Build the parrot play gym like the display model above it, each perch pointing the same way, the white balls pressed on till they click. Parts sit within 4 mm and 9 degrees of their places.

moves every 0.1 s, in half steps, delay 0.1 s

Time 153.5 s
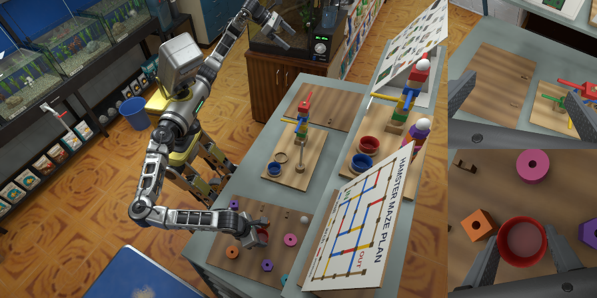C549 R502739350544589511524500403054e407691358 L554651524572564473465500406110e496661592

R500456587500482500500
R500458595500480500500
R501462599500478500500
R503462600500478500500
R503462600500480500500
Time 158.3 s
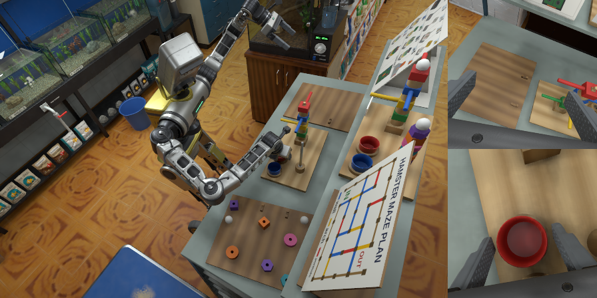C549 R532741443523589538585500448071e463701378 L554651524572564473465500406110e496661592

R484450475
R476442465502498499500e474468473
R465456454504494499497
R449480441509488498500
R440500431513484497500
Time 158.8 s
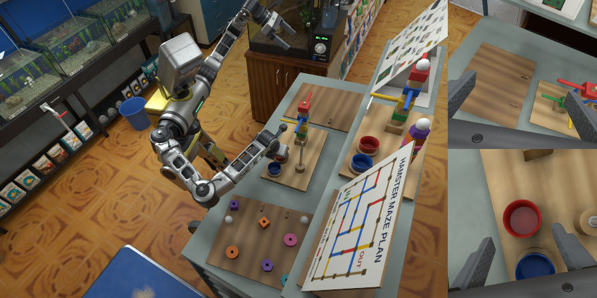C549 R527730435523589540586500449070e457696372 L554651524572564473465500406110e496661592

R436508428514482495500
R434508427514482495497
R434508427513482497500
R434508427513482497497
R434510427515482498500
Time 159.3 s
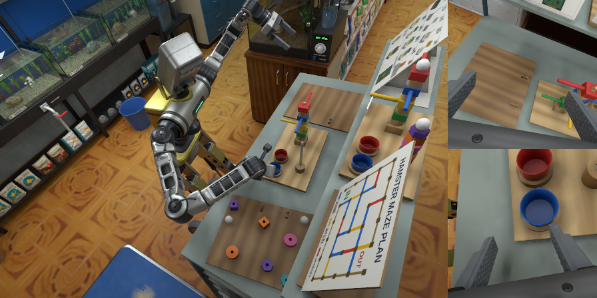C549 R510731416519582554593502464065e433699362 L554651524572564473465500406110e496661592

R435510425515482498497
R435508425514482495500
R434506427514482495497
R432508427514482495500
R434508427514482495497
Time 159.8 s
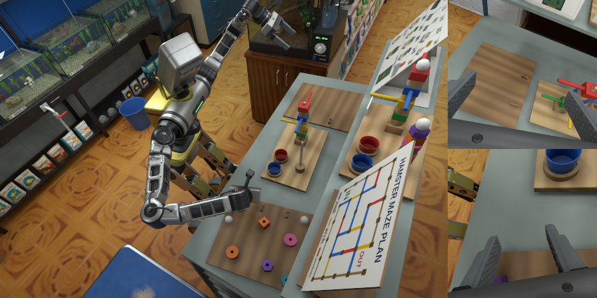C549 R492733396512573567598502479056e413697359 L554651524572564473465500406110e496661592

R436508428513482497500
R444506438511484497497
R458504454507488498500
R474504473504494499500
R490502489
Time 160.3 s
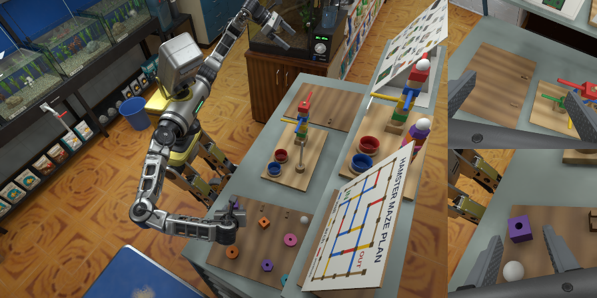C549 R477735379505565576600500494050e405696359 L554651524572564473465500406110e496661592

hold
hold
R500500500500498500497
R500500500
R502506507
